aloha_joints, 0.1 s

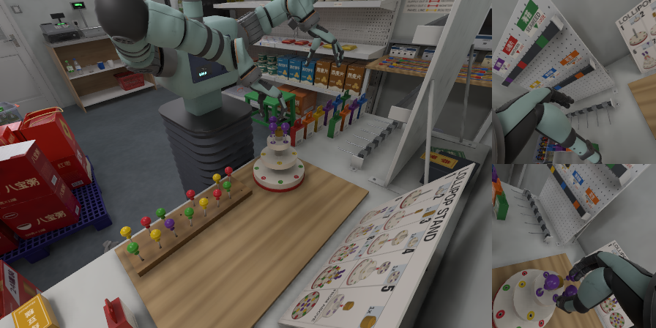R joints 112 50 -99 130 76 -68 112, 395 -21 254, 0 2 -100, 91 42 1, 40, tips 13 13 104, 18 66 105, 4 65 106. L joints 111 74 -84 130 117 -115 147, 420 203 357, 0 0 -100, -87 -50 0, 81, tips 13 10 103, 18 -89 104, 3 -90 105. Torso joints 295. Base. Camera 838 -524 577, -60 52 -61, 69 72 -7
[1.943, 1.287, -1.470, 2.274, 2.049, -2.008, 2.558, 1.00, 0.013, 0.010, 0.103, 0.018, -0.089, 0.104, 0.003, -0.090, 0.105, 1.954, 0.879, -1.734, 2.271, 1.325, -1.184, 1.959, 0.50, 0.013, 0.013, 0.104, 0.018, 0.066, 0.105, 0.004, 0.065, 0.106, 0.295, 0.000, 0.000, 0.000]

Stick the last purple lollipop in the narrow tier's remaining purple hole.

[1.944, 1.285, -1.470, 2.273, 2.050, -2.009, 2.560, 1.00, 0.013, 0.010, 0.103, 0.018, -0.089, 0.104, 0.003, -0.090, 0.105, 1.947, 1.029, -1.745, 2.294, 1.346, -1.146, 1.864, 0.51, 0.013, 0.013, 0.104, 0.018, 0.067, 0.105, 0.004, 0.065, 0.105, 0.295, 0.000, 0.000, 0.000]
